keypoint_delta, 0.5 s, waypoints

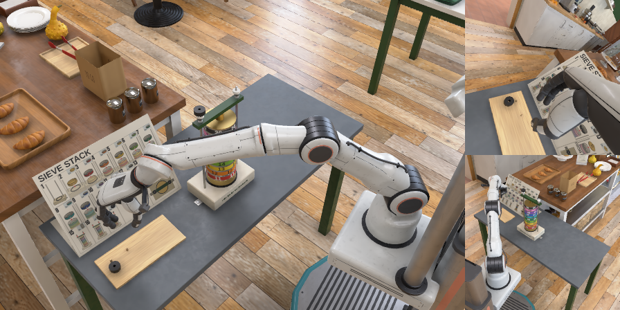R -328 1138 830, 2 100 1, -99 1 13, 44, tips 21 34 176, 33 99 177, 9 99 178, -14 57 94, -30 55 85. Base. Camera 1303, 0 72 70, 100 0 0

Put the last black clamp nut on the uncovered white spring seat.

R462597434491501517501499477t500500500m500501500r500500500l500500500 B500500500
